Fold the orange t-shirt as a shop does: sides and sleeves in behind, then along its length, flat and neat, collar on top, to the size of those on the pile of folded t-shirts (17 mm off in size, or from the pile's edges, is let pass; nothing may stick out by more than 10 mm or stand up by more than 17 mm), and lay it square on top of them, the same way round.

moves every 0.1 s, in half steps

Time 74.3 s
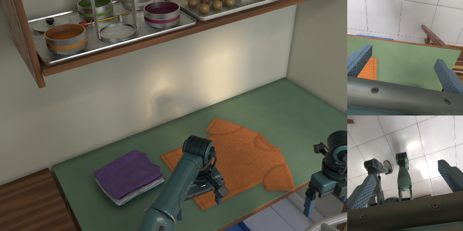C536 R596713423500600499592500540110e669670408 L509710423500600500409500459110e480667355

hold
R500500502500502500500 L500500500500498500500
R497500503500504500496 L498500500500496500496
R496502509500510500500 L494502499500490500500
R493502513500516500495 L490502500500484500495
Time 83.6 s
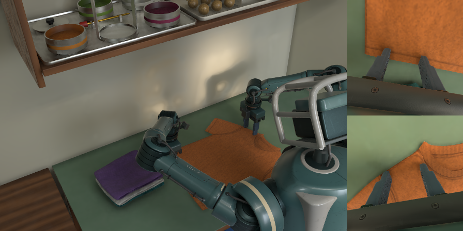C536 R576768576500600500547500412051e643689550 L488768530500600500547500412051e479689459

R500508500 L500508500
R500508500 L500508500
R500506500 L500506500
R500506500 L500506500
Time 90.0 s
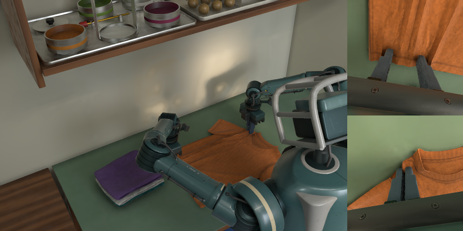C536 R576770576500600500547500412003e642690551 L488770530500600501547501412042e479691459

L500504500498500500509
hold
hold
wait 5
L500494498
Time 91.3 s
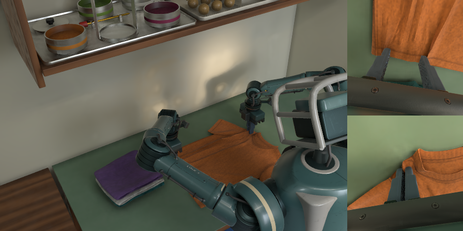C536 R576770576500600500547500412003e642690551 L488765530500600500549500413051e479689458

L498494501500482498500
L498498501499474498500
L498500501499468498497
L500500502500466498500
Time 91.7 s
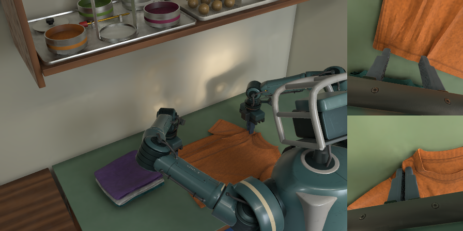C536 R576770576500600500547500412003e642690551 L488764530501600500564499423050e479688458

L498498501500464498494
L498498500499462498500
L498500501499462498496
L500500502499462498500
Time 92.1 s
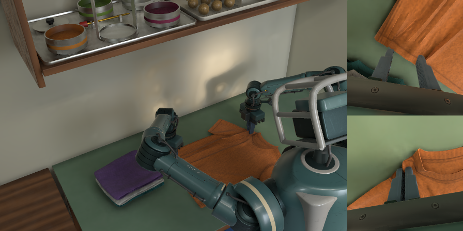C536 R576770576500600500547500412003e642690551 L487764530503600500582498443040e479688458

L498498501498462500496e506488501
L498498501498462500500
L500498502500462498496e495506497
L500500502500464498500
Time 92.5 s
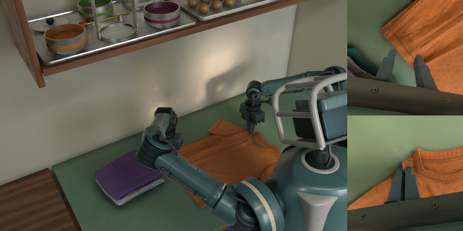C536 R576770576500600500547500412003e642690551 L487763530503600501595497468032e479687458

L498500501499462498497
L498500501499462498500
L498500501499462498500
L498500500500462498500
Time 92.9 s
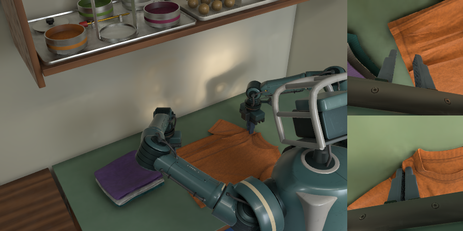C536 R576770576500600500547500412003e642690551 L487763530505600501600495496029e479687458

L498498501500464498500
L498504501499464498500
L497508503499462498500
L500512502499464498500e496510499
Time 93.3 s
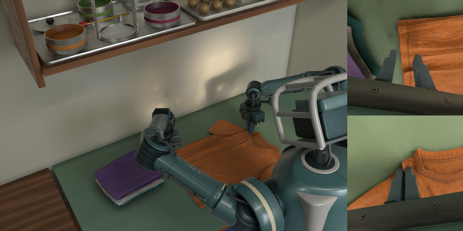C536 R576770576500600500547500412003e642690551 L486764530506600502597494523029e479687457

L500512502500466498500e491516496
L498514501500472500500e493514496
L498512501500478500500
L500512502498486500500
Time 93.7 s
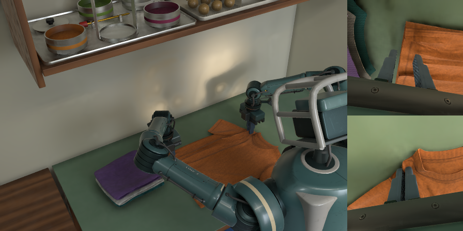C536 R576770576500600500547500412003e642690551 L486766530506600504590493543029e478689457

L500514500499492498500
L500510500500496500500
hold
hold
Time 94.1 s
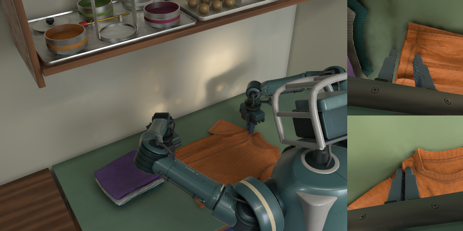C536 R576770576500600500547500412003e642690551 L486768530506600504588493547029e478690457

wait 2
L500502502
L500506502
L502508500
L502508500
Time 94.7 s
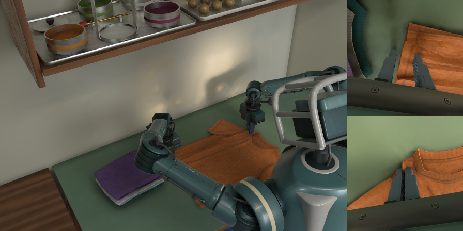C536 R576770576500600500547500412003e642690551 L486769530506600504588493547029e478690457

L500506502
L500506502
L500506502
L502508500
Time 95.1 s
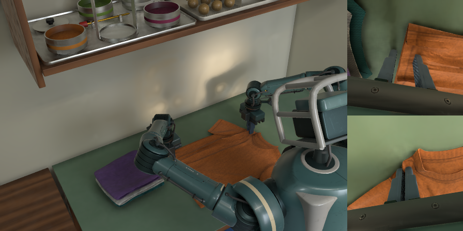C536 R576770576500600500547500412003e642690551 L486770530506600503588493547029e478691458

hold
L502508500
hold
hold
L502508500500500498497
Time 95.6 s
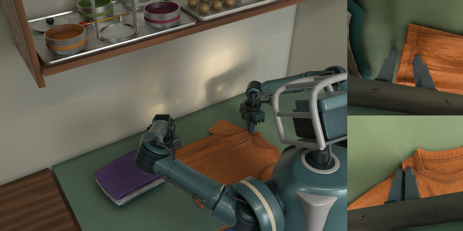C536 R576770576500600500547500412003e642690551 L486770530505600504588494547029e478691458

L503506503
L507506504500500498495
hold
L507506504499500498496
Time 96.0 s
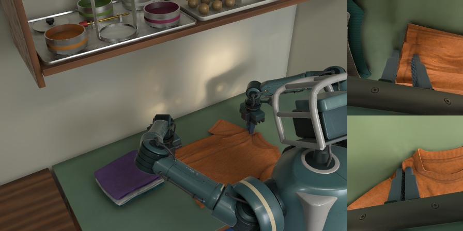C536 R576770576500600500547500412003e642690551 L486770531506600504588493547019e478691458

hold
L507506504500500500495
hold
L506506501500500500496
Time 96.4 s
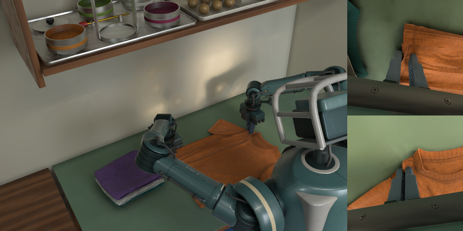C536 R576770576500600500547500412003e642690551 L487770531506600504588493547011e478691459

hold
L504508501498500500497
L505508503
L503508503500500500497
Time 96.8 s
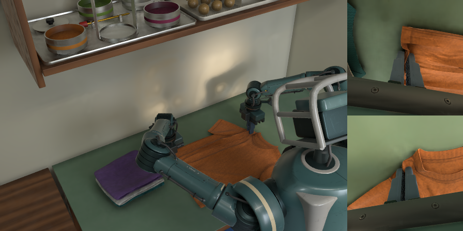C536 R576770576500600500547500412003e642690551 L488770532506600504588493547003e479691459

L506508501
L502506500
hold
L502508500
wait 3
R500504502 L502504500
R500500502502500500500 L501500502
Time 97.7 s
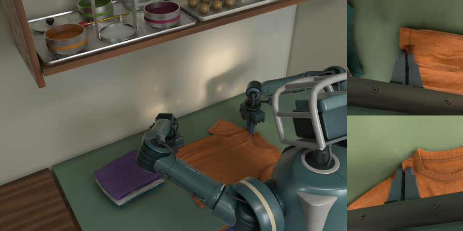C536 R576770576500600500547500412003e642690551 L489770532506600504588493547002e479691459

R499492504 L499492504500500500500
R499482506503500503500 L499480504504500501500
R498470508505500503500 L497470505506500501500
R496460509505500503500 L494462507505500503500
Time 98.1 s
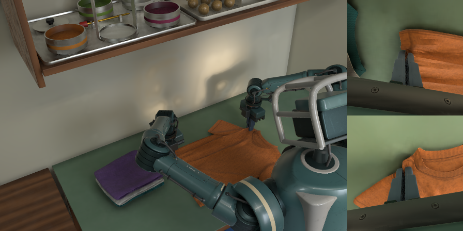C536 R576765578498600503547504412003e643689550 L488765533505600506588493547002e478689458

R495452511505500503500 L494454509505500503500
R495448513507500504500 L494448509507500504500
R495442513509500504500 L494442509509500504500
R492440515509500504500 L493440511509500506500
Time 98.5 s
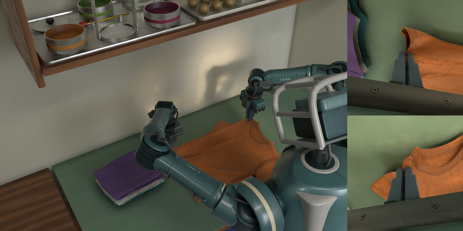C536 R574754580495600508547510412003e645684549 L487754535502599512588493546002e479685456

R492440515509500504500 L493440511507500506500
R492440515509500504500 L493440511507500504500
R494440515509500504500e501472488 L493440511509500504500
R494438515509500504500 L493440511509500504500
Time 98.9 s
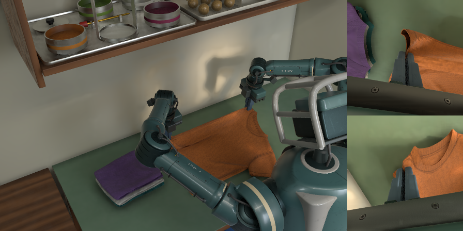C536 R573741584491599515547517413003e646679547 L486741537498598518589493546002e480680453

R493442513509500504500 L493440511509500506500
R493444513507500504500 L493444511507500506500e510474492
R495452511507500504500 L494452509507500504500e509478496
R495458511505502503500 L496458509505500503500e508484494
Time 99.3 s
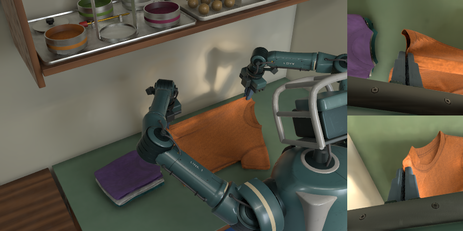C536 R571730586488597520546523414003e646675545 L484730539495597523589494546002e481675452

R496468507506500501500 L497468505505500503500e507488498
R496474507504500501500 L497474505
R499482504504500501500 L497484503502500500500
R499488504 L500490502502500500500
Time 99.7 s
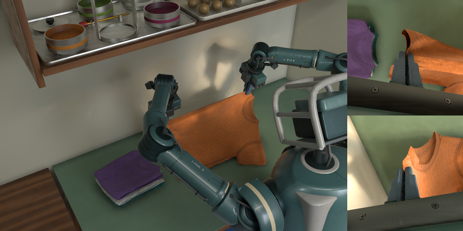C536 R570725587488597522545526415003e646673544 L484725541494597525589494545002e483673452

L500496500
hold
hold
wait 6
R500496500e502492499 L500494500e500494500
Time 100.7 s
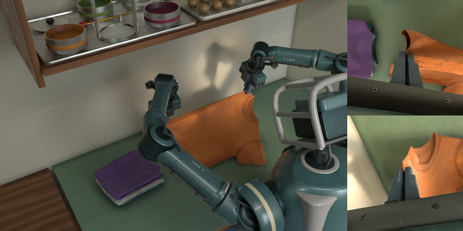C536 R570724587488597522546526415003e646673544 L484725540493596526589494545002e483673451

R500486500e502484499 L500484500e500484500
R500472500e502472500 L500472500e500474500
R500462500e502462500 L500462500e500464500
R500452500e500454498 L498454500e500456500
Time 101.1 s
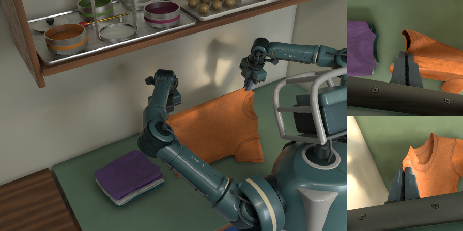C536 R570719587487597523546526415003e646668544 L484719541493596526589494545002e483668451

R500444500e500452498 L498444500e502452500
R500446500e500452498 L500446500e502452500
R500452500e502454499 L502452500e502454500
R500458500e502458500 L500458500e500456500
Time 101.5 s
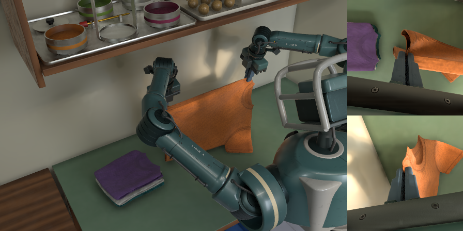C536 R570708587487597523545526415003e645658543 L484708541493596526589494545002e483658451

R500458500e502456500 L500458500e500456500
R502458500e502456500 L500458500e500456500
R500456500e502456499 L500458500e500456500
R500458500e500456500 L498458500e500456500
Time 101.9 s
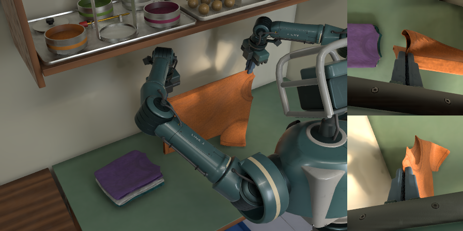C536 R570699587487597523545526415003e646648543 L484699541493596526589494545002e483648451

R500456500e500456498 L498454500e500456500
R500456500e500458498 L500456500e500458500
R500458500e502458500 L500460500e500458500
R500456500e502456500 L500456500e500456500
